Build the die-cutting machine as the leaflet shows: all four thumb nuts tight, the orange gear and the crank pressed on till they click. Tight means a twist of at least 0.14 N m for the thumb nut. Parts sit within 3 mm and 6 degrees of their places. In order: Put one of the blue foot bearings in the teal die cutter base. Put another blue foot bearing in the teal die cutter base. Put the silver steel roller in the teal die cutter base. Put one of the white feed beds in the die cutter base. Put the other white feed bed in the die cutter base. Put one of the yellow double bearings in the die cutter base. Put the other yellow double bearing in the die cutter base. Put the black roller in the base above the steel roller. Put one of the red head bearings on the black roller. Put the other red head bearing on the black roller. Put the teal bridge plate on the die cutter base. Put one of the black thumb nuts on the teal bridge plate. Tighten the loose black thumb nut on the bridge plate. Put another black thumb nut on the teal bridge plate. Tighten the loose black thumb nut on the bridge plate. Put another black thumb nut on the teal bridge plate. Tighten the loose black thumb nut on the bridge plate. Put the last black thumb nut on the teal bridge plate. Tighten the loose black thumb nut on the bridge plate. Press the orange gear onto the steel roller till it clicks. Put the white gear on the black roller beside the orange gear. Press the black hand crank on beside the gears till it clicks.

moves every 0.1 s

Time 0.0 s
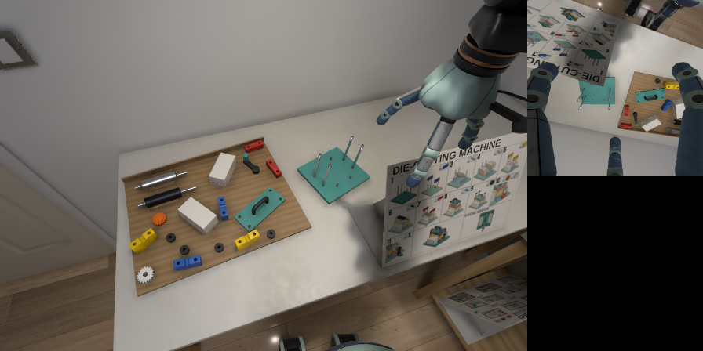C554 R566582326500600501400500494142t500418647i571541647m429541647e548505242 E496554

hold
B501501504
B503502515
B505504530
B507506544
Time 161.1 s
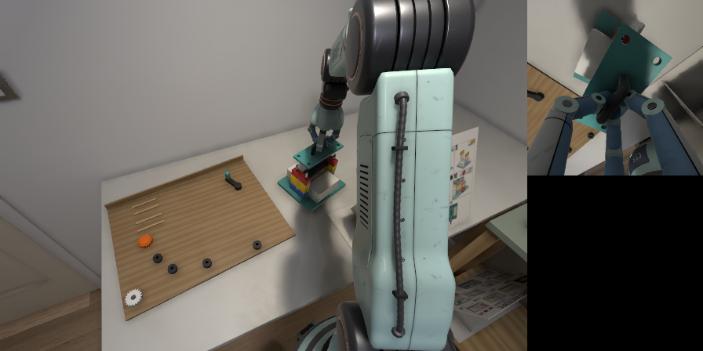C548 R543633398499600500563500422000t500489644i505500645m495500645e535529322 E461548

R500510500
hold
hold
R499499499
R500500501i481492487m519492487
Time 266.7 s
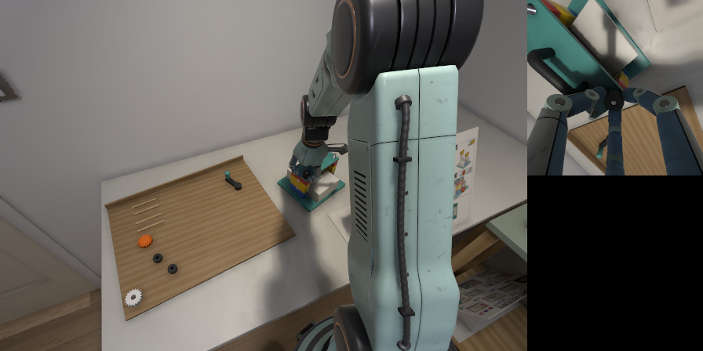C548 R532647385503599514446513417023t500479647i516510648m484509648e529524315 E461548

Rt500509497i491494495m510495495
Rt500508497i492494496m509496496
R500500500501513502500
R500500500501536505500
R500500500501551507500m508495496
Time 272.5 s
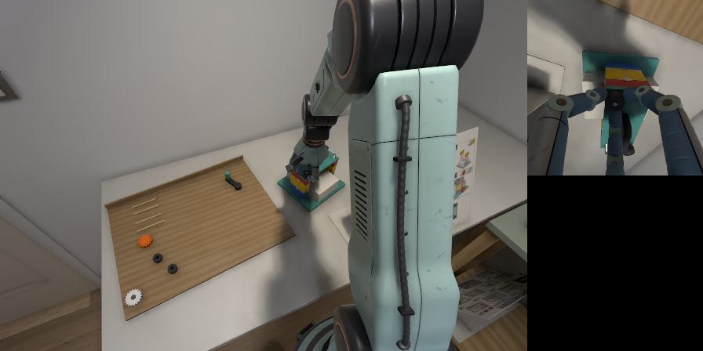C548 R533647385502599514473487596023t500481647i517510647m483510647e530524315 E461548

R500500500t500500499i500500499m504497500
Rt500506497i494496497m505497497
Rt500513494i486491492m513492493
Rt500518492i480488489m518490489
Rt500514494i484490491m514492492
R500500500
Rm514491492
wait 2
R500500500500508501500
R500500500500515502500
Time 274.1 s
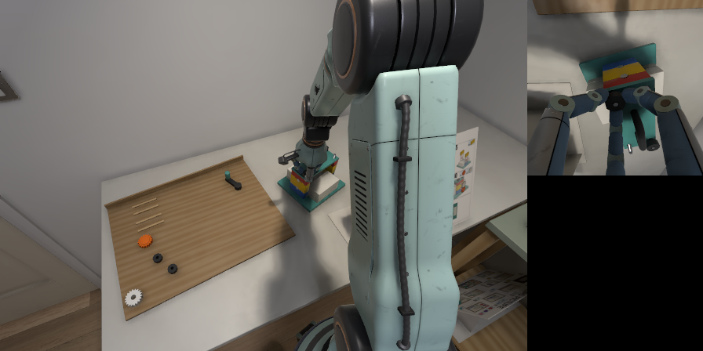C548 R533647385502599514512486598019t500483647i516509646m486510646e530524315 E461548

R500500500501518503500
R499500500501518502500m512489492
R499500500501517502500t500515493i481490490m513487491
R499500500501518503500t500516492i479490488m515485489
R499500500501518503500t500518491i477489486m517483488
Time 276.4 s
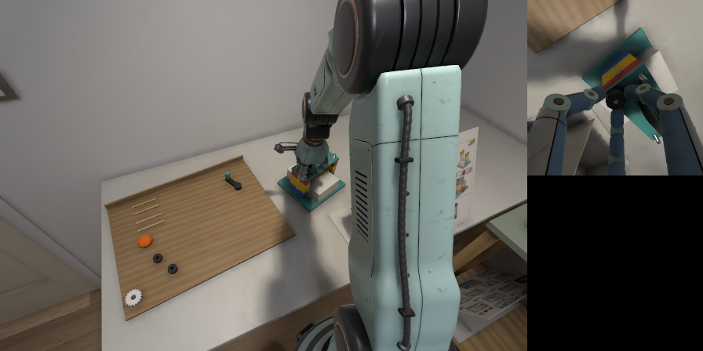C548 R532645385502599513544487589027t500478647i520510647m484513646e530523314 E461548

R500500500499468496500t500506500i494498500m502496501
R500503501499467496500m503496500
R500505501499469496500t500506500i494498500m504496500
R500504501500481497500t500502499i498499499m502498499
Rt500508496i491494495m511495495
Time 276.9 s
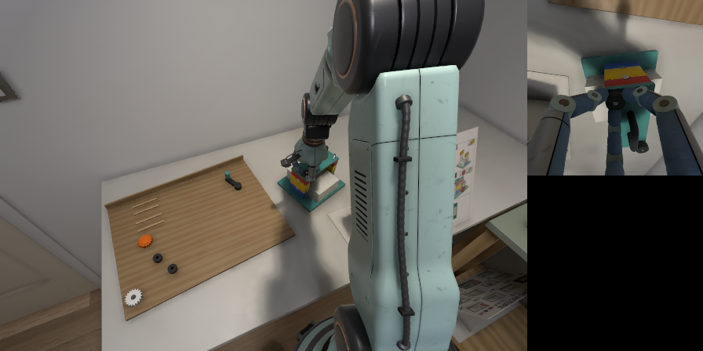C548 R532646385502599513492487599022t500482648i516510648m482509648e530524315 E461548

R499501501500499500500t500514492i483489489m519491489
Rt500519490i478486486m525489485
Rt500518491
R499500501500502500500i479487487m524491487
R499500501500509501500i480486487
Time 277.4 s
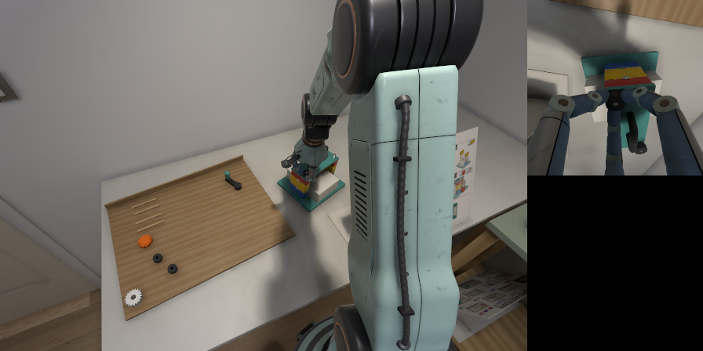C548 R532647385502599513492487599019t500483646i515509646m484508646e529524315 E461548

R499500501501516502500
R499500501501519503500
R499500501501520503500
R499500501501520503500i477489486m521488487
R499500501501520502500
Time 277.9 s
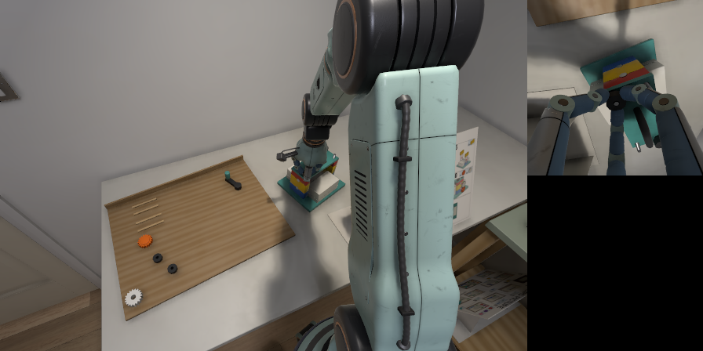C548 R533647385502599513524487596019t500483646i517505646m487512646e530524315 E461548

R499500501501520502500i476492486m519485487
R499500501501520503500
R500500501501520503500i476495488m518482487
R500500501501518503500t500516492i476497488m517480487
R500500501500512502500i475499488m516479487
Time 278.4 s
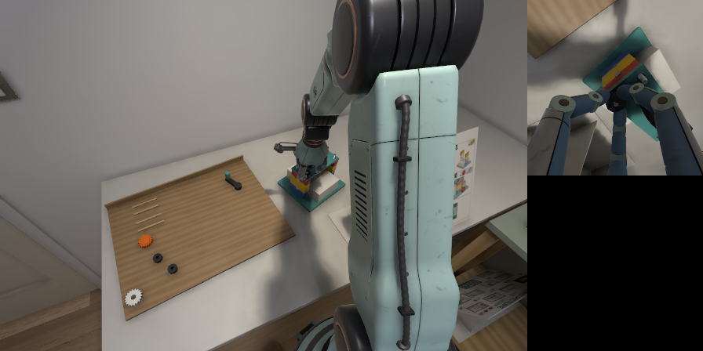C548 R532647385502599513557488581018t500484646i516502645m489514646e530524315 E461548

Ri475500488m515477487
R500500500500500500500i474502488m514476487
hold
Ri473503488m513474487
hold
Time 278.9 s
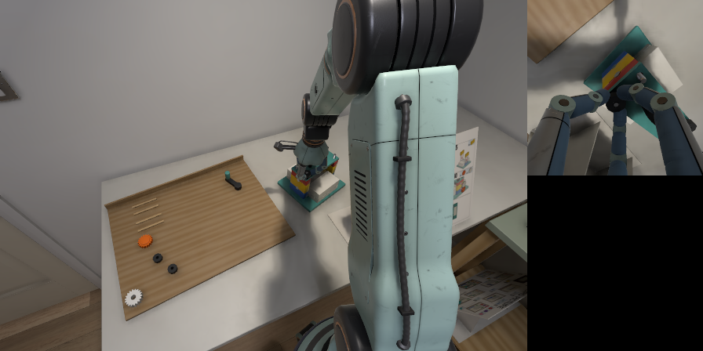C548 R532647385502599513559489580018t500484646i516502645m488514646e530524315 E461548

Ri473505488m513473486
Ri474503488m514474486
Rt500508496i488500495m508488494
R501499500t500499500i500499500m501500500
Rt500498500i502501500m498501500
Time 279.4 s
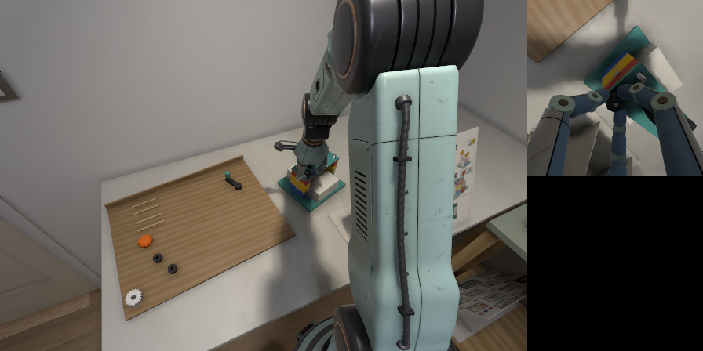C548 R532647385502599513559489580021t500482646i518502646m488515646e530524315 E461548

R500499500t500496500i503503500m496502500
hold
hold
R500499500i501501500m499500500
R499492499t500499500i500503500m498497500
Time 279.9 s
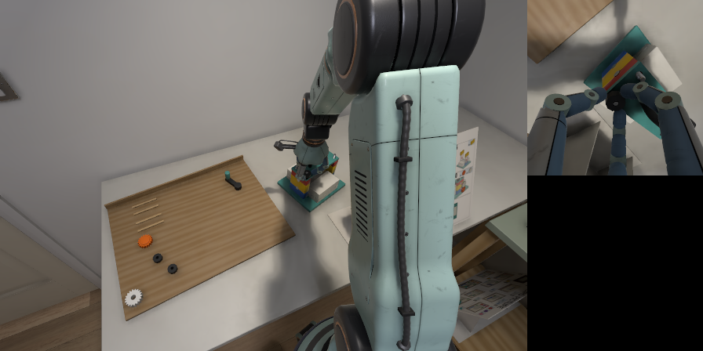C548 R532646385502599513559489580027t500479646i520505646m484516646e530524315 E461548

R496485497500498500500i500505500m498496500
R485485490499493499500m498496500
R474491483499489499500t500495500i503505500m495499500
R464500477498485498500
R458507472498481498500i502503500
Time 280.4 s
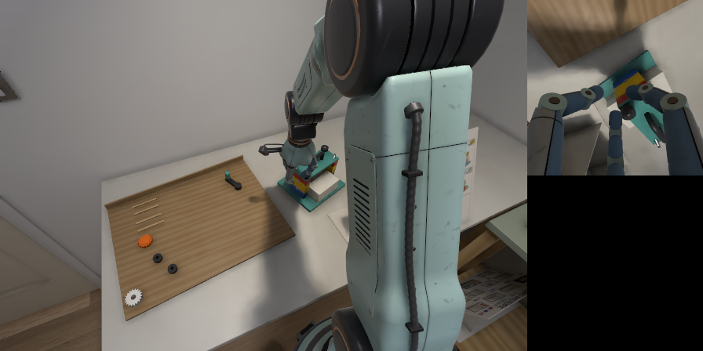C548 R520642376502599512543489590034t500474646i522511646m479513646e526520308 E461548

R455510470497480498500
R455510470497480499500
R455510470498480499500
R455510470498480499500
R456510471497481499500
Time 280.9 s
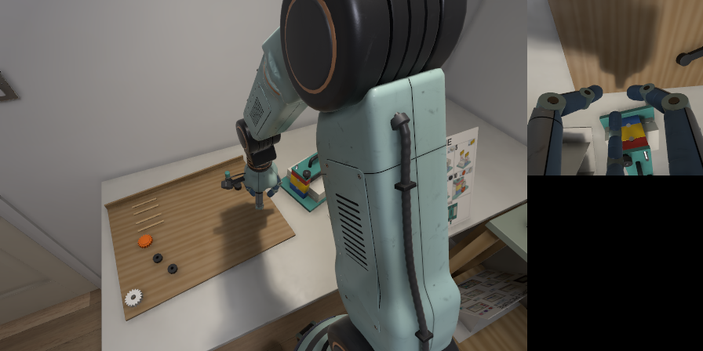C548 R495647360502600509506491599036t500474646i522513646m478513646e517519303 E461548

R456510471497481500500
R455510471498480500500
R455510470498480500500
R456510470497480500500
R455510470497480500500
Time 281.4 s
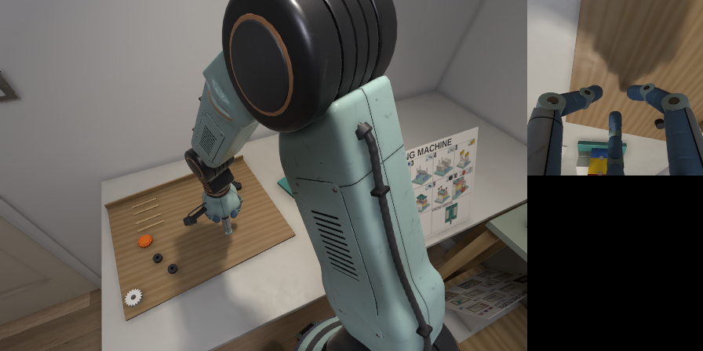C548 R470653344501600505469495595036t500474646i522513646m478513646e507522301 E461548

R455510471498481500500
R455511471498480500500
R455511471497480501500
R455510471497481501500
R459509473498482501500
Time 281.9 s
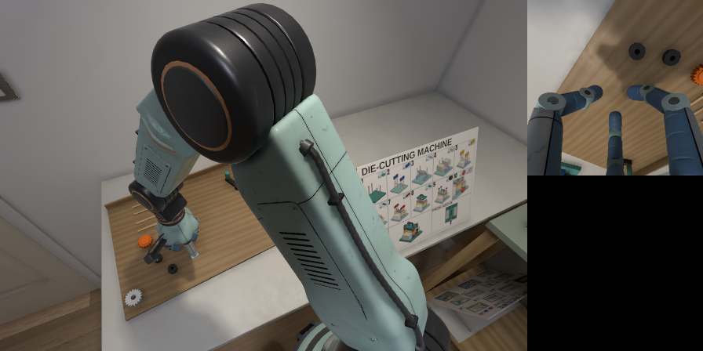C548 R446658328501600502437499578036t500474646i522513646m478513646e493528299 E461548

R464509476498484500500
R473506482498488501500
R482504489499492501500
R491502495
hold
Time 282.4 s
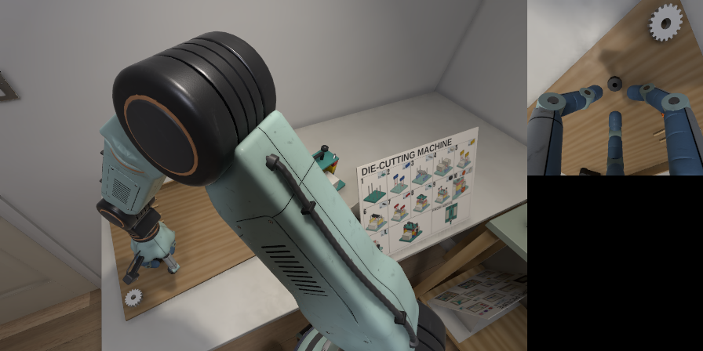C548 R435661321500600500425500567036t500474646i522513646m478513646e485532297 E461548

hold
hold
hold
R501508500500499500500
R501517501
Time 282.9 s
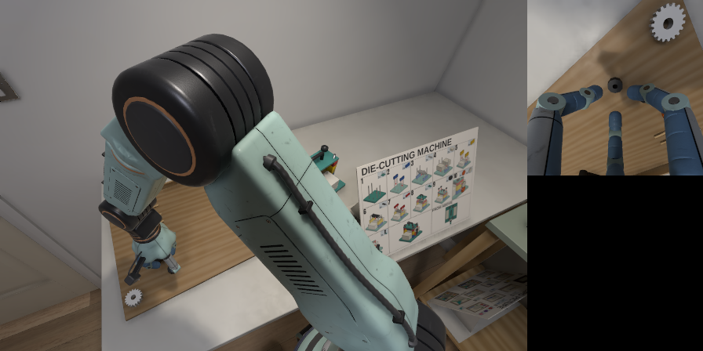C548 R435663321500600500425500566036t500474646i522513646m478513646e485533297 E461548

R500524501
R500526501
R500522500
R500515500
R500507500
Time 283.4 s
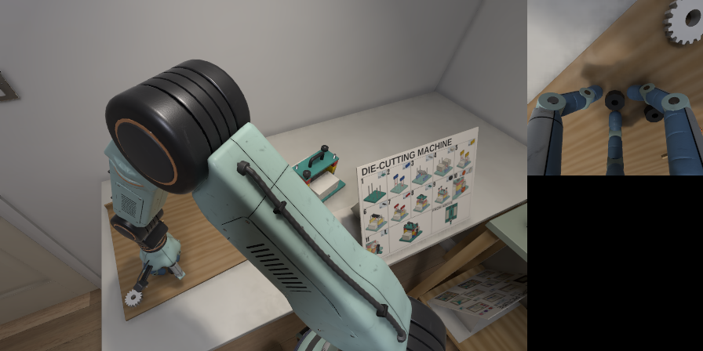C548 R435674322500600500425500566036t500474646i522513646m478513646e479539300 E461548

hold
R500500500
Rt500504500i497498500m504497500
hold
Rt500504500
Rt500504500i497498500m504498500
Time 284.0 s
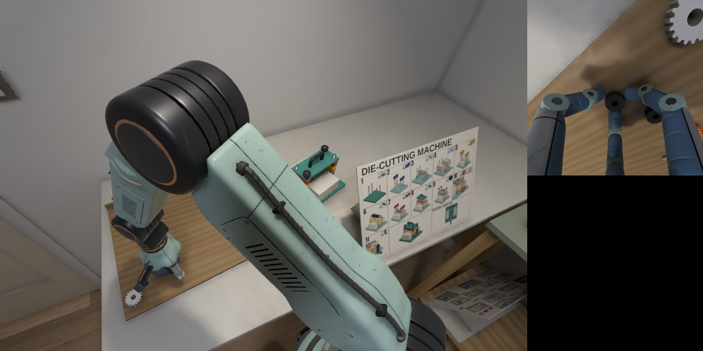C548 R435674322500600500425500566028t500478646i520511646m482510646e479540301 E461548

Rt500504500i497499500m504498500
Rt500504500i497499500m504498500
Rt500504501i497498501m504497500
Rt500501500i500500501m501499499
Rt500503498i496498498m505497497
R500501500t500506496i492495495m509495495
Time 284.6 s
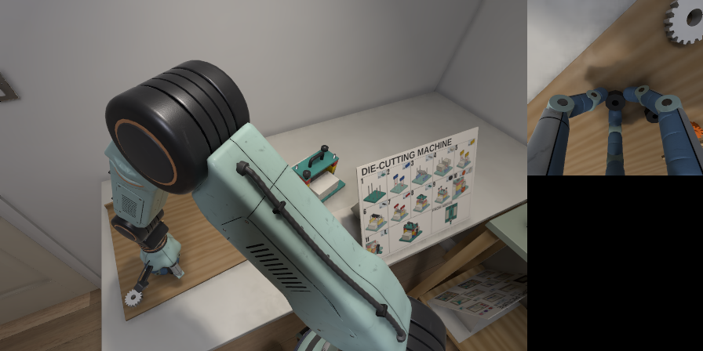C548 R435674322500600500425500566022t500481647i517510647m484509647e479540300 E461548

Rt500508496i489494494m511493494
Ri491495495
Rt500506498i493496497m508495496
Rt500505498i495497498m506496497
hold
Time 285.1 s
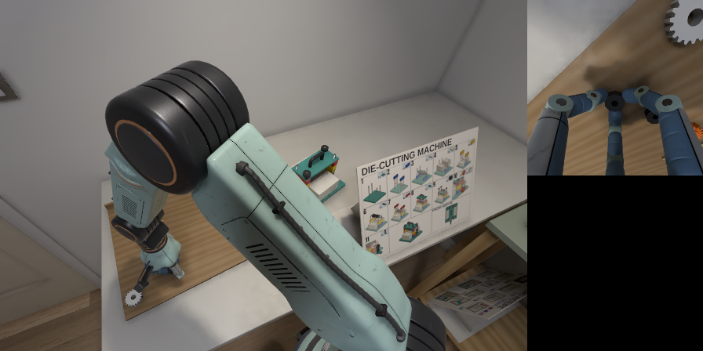C548 R435674322500600500425500566021t500481646i516509646m485509646e479540301 E461548

R500498500
R501491501500499500500
R504484503500498500500
R515479510499495500500
R527477518499491500500
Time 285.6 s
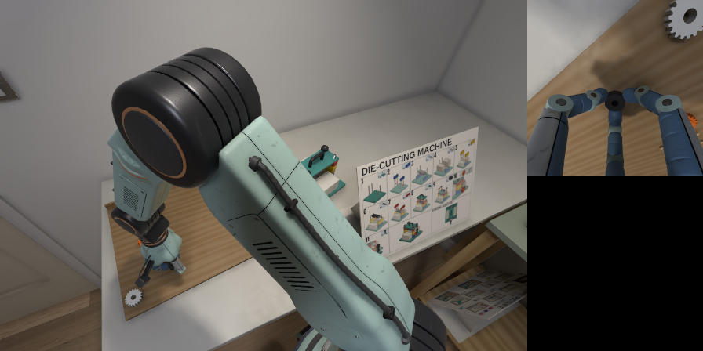C548 R438668324500600500422500563021t500481646i516509646m485509646e483535300 E461548

R537479526500487500500
R544483531500485500500t500506497i494496497
R546485532500484500500t500507497i493495496m508495496
R547486532500483499500t500508497i492494496m509494496
R547486532500483499500i491494496
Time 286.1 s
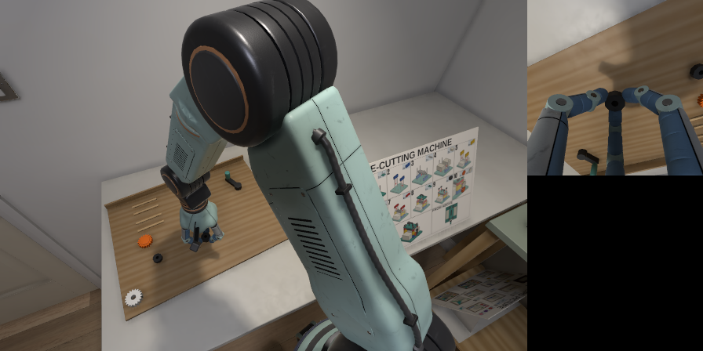C548 R461659339499600500408499539020t500482646i516509646m485509646e499527304 E461548

R547486533500484499500
R547485533501484499500t500508496m509494495
R547486533501484499500
R547486533500483499500
R546486533500484499500
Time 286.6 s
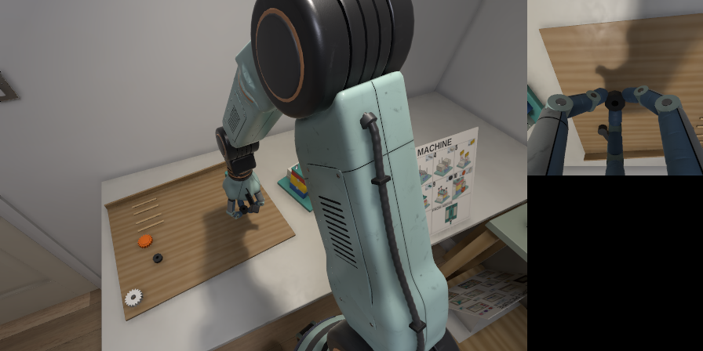C548 R487651357499600500400499509020t500482646i516509646m486508646e513522307 E461548

R547485533500484499500
R546486532500484499500
R547486533501483499500
R547486533501483499500
R546486533500484499500
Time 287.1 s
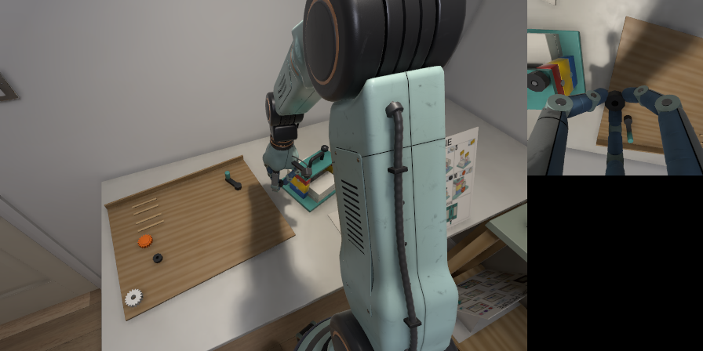C548 R513643374499600500402499478020t500482646i516509646m486508646e523522311 E461548

R546486533500484500500
R547486533501484500500
R547486533501484499500i491494495m508493496
R547486533500483499500
R546487532500484499500
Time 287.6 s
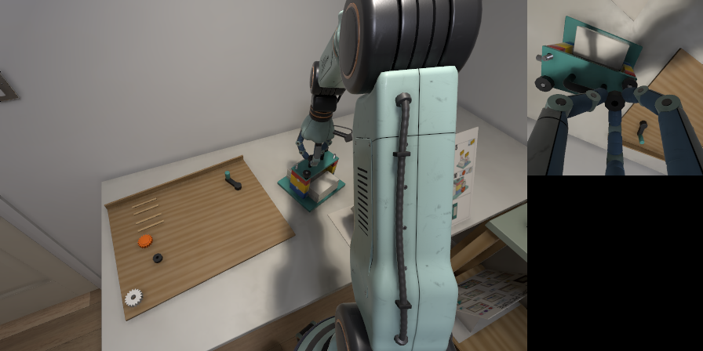C548 R538635392499600500414499449020t500481646i516509646m485508646e533526319 E461548

R545487531501484499500
R542491529501485500500
R532505522500489500500
R521518515500493499500
R509523507
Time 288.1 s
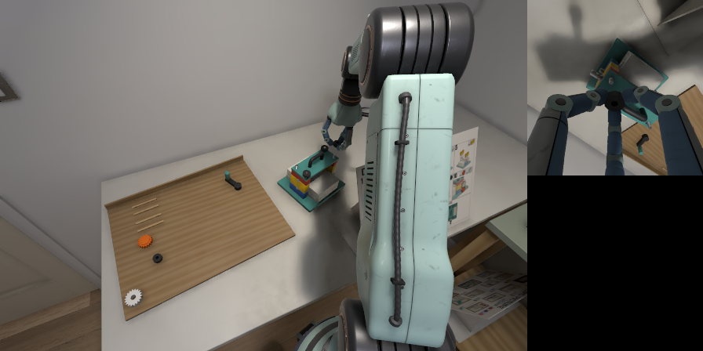C548 R558635405499600499428499431020t500481646i516509645m485508646e542535329 E461548

R502520502501499500500t500507497i494495497m507495496
R500511500t500506498i495496498m506495497
Ri496496498m506496497
hold
Ri495496497
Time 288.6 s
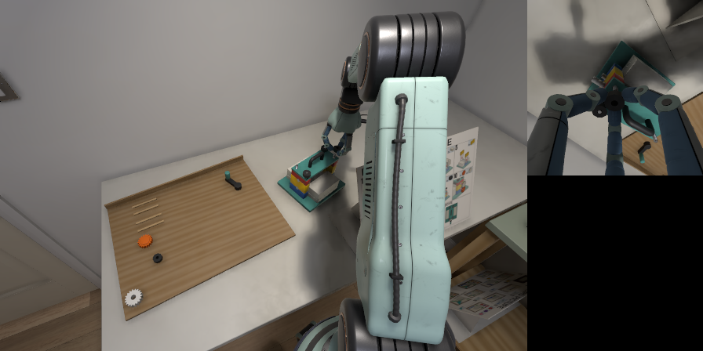C548 R559640406499600500428500430021t500481646i517509646m485508646e543537331 E461548

hold
R499502499501500500500
R499504499502500499500
R499504499502500499500
R498504500502500500500
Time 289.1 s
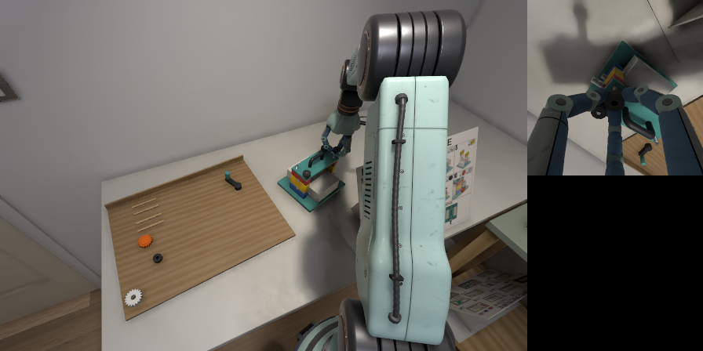C548 R558641405500600502428502430021t500481646i517509646m485508646e542536330 E461548

R499504500502500500500
R499504499
R499504500
R500505500
R500506500
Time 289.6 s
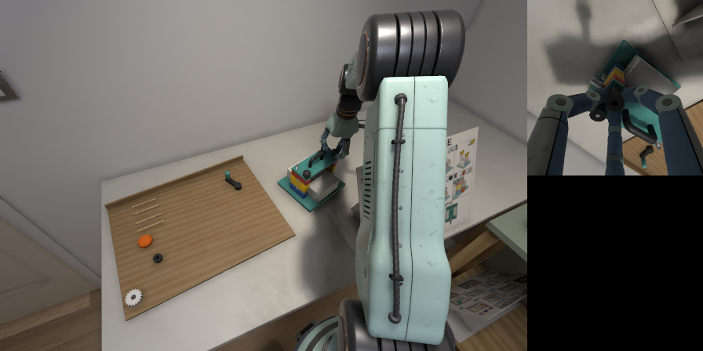C548 R558644405500600504428503430021t500481646i517509646m485508646e542536330 E461548

R500506500
R500505500
R500505500m505495497
hold
R500500500
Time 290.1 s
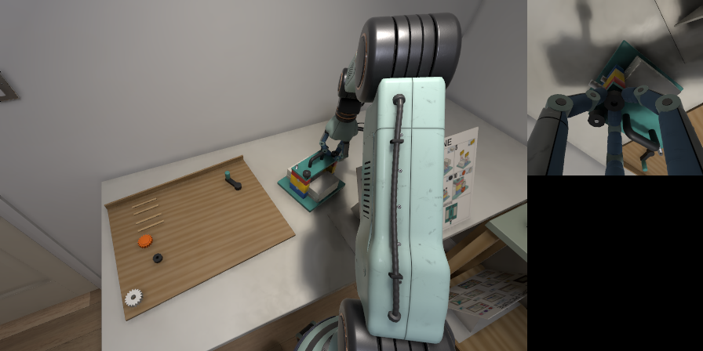C548 R558646406500600504428503430020t500481646i516509645m485508646e542537331 E461548

Rt500508497i493496497m506495497
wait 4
R500500500498525503500t500507497i495496498m505495498
R501501500497549506500
R502501500497557507500m505495497
R502501499497557507500t500508497i493496497m507494496
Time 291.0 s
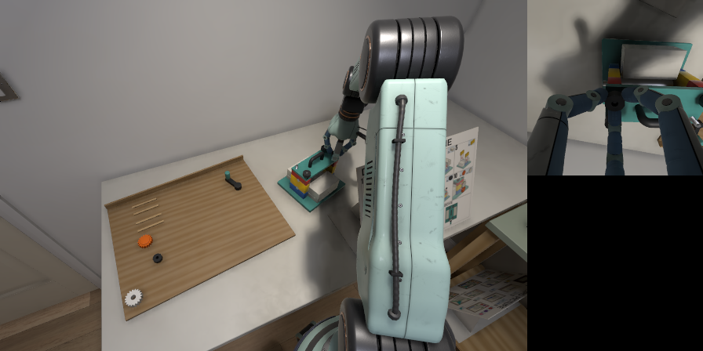C548 R558646406494600503401494491021t500481646i517509646m484508647e544538332 E461548

R501501499496558508500t500508496i492495496m508493495
R501501499496558508500m509492495
R501501499495558505500
R500501499493558503500t500508497i492494496
R499501499492557503500
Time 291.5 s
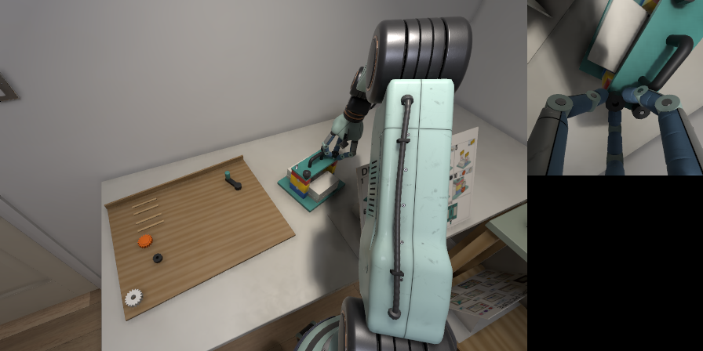C548 R559646406487599504447489584020t500482645i516509646m485508647e547538332 E461548

R499501499492557503500
R499501499492558502500
R499501499492558502500
R499501499492557502500
R499501499492558502500
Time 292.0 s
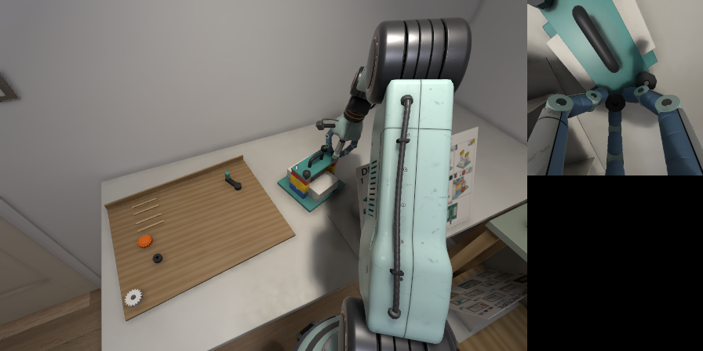C548 R559646406487599503550503586020t500482646i516509646m485508646e547539332 E461548

R498501499493557502500
R498501500493557502500
R498501500493557502500
R498501500492558503500
R498501500493558503500
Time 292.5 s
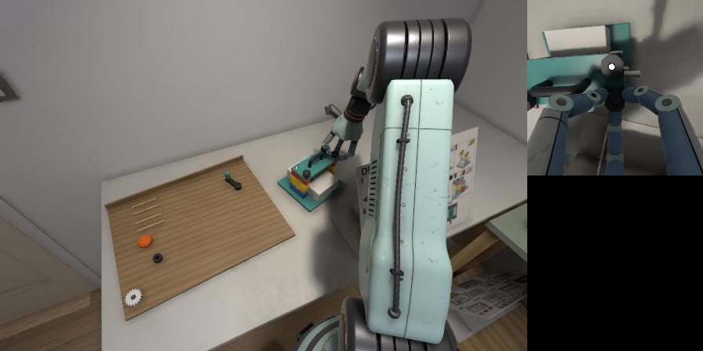C548 R559646405486599503599514496020t500481646i516509646m485508646e547539332 E461548

R499501500493558502500
R498500500492558502500
R498501501492557502500
R499501501493557502500
R499501501493558502500t500507497i494496497m506494497
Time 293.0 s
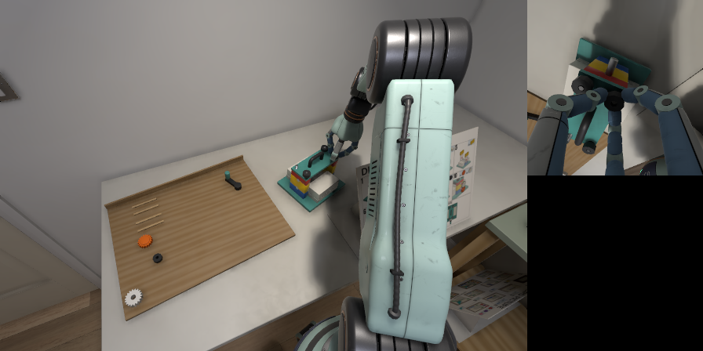C548 R559646405487599504542509410020t500481646i516508645m485508646e547539332 E461548

R499501501492558502500t500502499i498499499m502498499
R499501501493554502500t500499500i501501500m499501500
R500501501496533501500t500497500i502501501m498501500
R500500500498512501500
hold
